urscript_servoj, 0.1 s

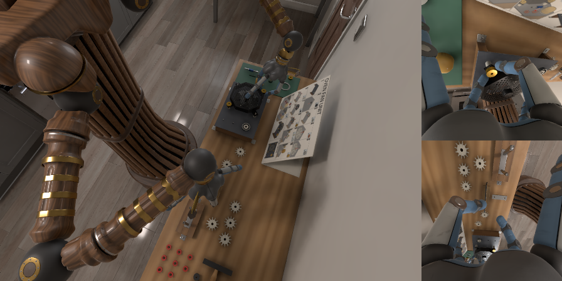R joints 80 85 -85 131 90 -97 -81, 494 -381 1136, 0 0 -100, -67 75 0, 40, tips 0 -30 179, 144 0 159, 0 30 179, -146 0 157. L joints 45 92 -112 90 -67 67 -3, 670 220 979, -21 -26 -94, 77 -64 0, 29, tips 0 24 179, 146 0 158, 0 -24 179, -146 0 157. Torso joints 427. Base. Camera 565 -537 1938, -10 39 -91, 98 22 -2
servoj([1.3945, 1.4838, -1.4813, 2.2884, 1.5628, -1.6914, -1.4102]) # right
rq_move(202) # right
set_thumb([0.000, -0.030, 0.179]) # right
set_index([0.144, 0.000, 0.159]) # right
set_middle([0.000, 0.030, 0.179]) # right
set_ring([-0.146, 0.000, 0.157]) # right
servoj([0.7895, 1.6003, -1.9579, 1.5725, -1.1719, 1.1778, -0.0586]) # left
rq_move(217) # left
set_thumb([0.000, 0.024, 0.179]) # left
set_index([0.146, 0.000, 0.158]) # left
set_middle([0.000, -0.024, 0.179]) # left
set_ring([-0.146, 0.000, 0.157]) # left
set_torso([0.427])
set_base([0.000, 0.000, 0.0000])

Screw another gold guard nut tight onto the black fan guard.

servoj([1.3971, 1.4840, -1.4806, 2.2910, 1.5631, -1.6916, -1.4102]) # right
set_index([0.147, 0.000, 0.157]) # right
servoj([0.7935, 1.6026, -1.9582, 1.5801, -1.1735, 1.1700, -0.0445]) # left
set_index([0.145, 0.000, 0.158]) # left
set_middle([0.001, -0.024, 0.179]) # left
set_ring([-0.146, 0.000, 0.158]) # left
set_base([0.001, 0.001, 0.0007])
